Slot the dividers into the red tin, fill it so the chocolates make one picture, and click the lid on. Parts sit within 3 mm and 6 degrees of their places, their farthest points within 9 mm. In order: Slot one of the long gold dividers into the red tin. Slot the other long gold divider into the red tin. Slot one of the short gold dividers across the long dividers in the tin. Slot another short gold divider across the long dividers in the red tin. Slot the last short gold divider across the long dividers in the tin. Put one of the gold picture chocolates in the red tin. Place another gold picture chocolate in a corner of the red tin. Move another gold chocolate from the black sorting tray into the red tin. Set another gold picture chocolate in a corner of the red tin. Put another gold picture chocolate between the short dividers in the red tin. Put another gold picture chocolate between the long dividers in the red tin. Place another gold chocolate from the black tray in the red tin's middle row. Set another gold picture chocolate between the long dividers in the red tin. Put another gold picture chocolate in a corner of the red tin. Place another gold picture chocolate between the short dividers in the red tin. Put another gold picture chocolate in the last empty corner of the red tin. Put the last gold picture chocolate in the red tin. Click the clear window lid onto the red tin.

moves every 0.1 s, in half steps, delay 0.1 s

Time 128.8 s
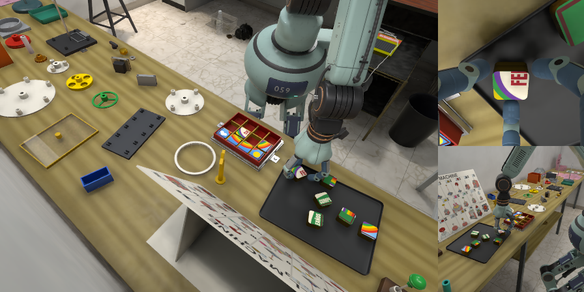C551 R563647347500600500491500400045t500470646i527515646m474516646e567512397

R500500500t500504500i496498500m504498500
hold
Ri496498500m504498500
Rt500504500i496498500m504497500
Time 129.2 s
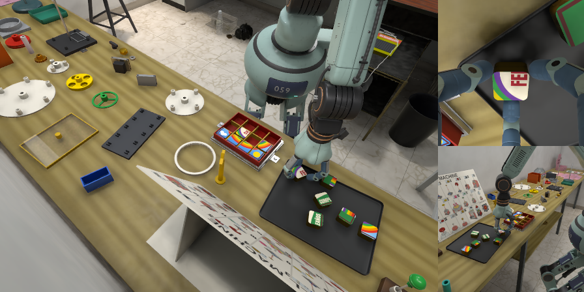C551 R563647347500600500491500400039t500473646i524514646m476514646e567512397

Rt500504500i496498500m499500500
Rt500501500i497499499m502498499
Rt500504498i493496497m507496497
Rm508495497
Rt500503498i496497498m506497498
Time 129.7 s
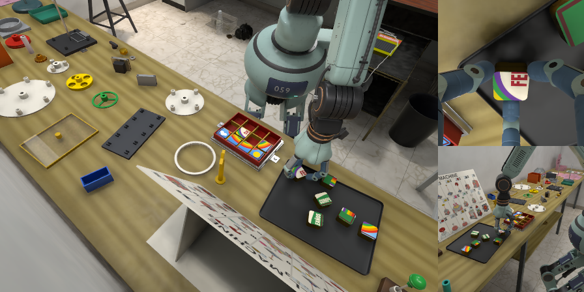C551 R563647347500600500491500400037t500474647i522513647m477514646e567512397

hold
hold
hold
R500488500
